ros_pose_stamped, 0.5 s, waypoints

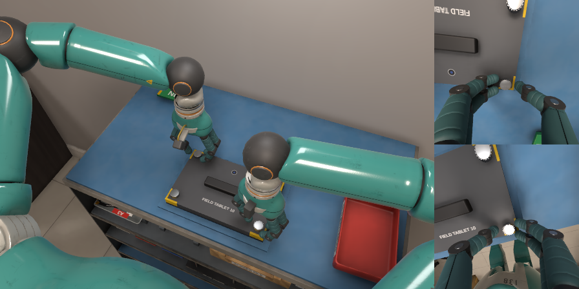R 358 -98 55, 0 0 -100, -24 -97 0, 26, tips 0 -22 146, 12 21 147, -12 21 147. L 473 98 55, 1 0 -100, -5 100 0, 26, tips 0 22 145, 12 -21 146, -12 -21 146. Base. Camera 64 -163 700, 55 27 -79, 41 -91 -4
right_pose: {position: {x: 0.3575, y: -0.0980, z: 0.0548}, orientation: {x: 0.993, y: -0.121, z: -0.001, w: 0.001}}
right_gripper: {position: 0.0262}
right_thumb: {thumb_x: 0.0000, thumb_y: -0.0220, thumb_z: 0.1457}
right_index: {index_x: 0.0115, index_y: 0.0213, index_z: 0.1469}
right_middle: {middle_x: -0.0115, middle_y: 0.0213, middle_z: 0.1472}
left_pose: {position: {x: 0.4728, y: 0.0977, z: 0.0549}, orientation: {x: -0.024, y: 1.000, z: -0.002, w: 0.005}}
left_gripper: {position: 0.0257}
left_thumb: {thumb_x: 0.0000, thumb_y: 0.0220, thumb_z: 0.1453}
left_index: {index_x: 0.0115, index_y: -0.0210, index_z: 0.1465}
left_middle: {middle_x: -0.0115, middle_y: -0.0207, middle_z: 0.1462}
base: {forward: 0.0000, left: 0.0000, turn_left: 0.000}

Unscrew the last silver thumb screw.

right_pose: {position: {x: 0.3625, y: -0.0983, z: 0.0707}, orientation: {x: 0.953, y: -0.303, z: -0.001, w: 0.001}}
right_gripper: {position: 0.0244}
right_thumb: {thumb_x: 0.0000, thumb_y: -0.0210, thumb_z: 0.1457}
right_index: {index_x: 0.0115, index_y: 0.0209, index_z: 0.1469}
right_middle: {middle_x: -0.0115, middle_y: 0.0203, middle_z: 0.1471}
left_pose: {position: {x: 0.4678, y: 0.0982, z: 0.0703}, orientation: {x: 0.152, y: 0.988, z: -0.002, w: 0.004}}
left_gripper: {position: 0.0238}
left_thumb: {thumb_x: 0.0000, thumb_y: 0.0199, thumb_z: 0.1448}
left_index: {index_x: 0.0115, index_y: -0.0196, index_z: 0.1459}
left_middle: {middle_x: -0.0115, middle_y: -0.0204, middle_z: 0.1462}
base: {forward: 0.0001, left: 0.0001, turn_left: 0.000}
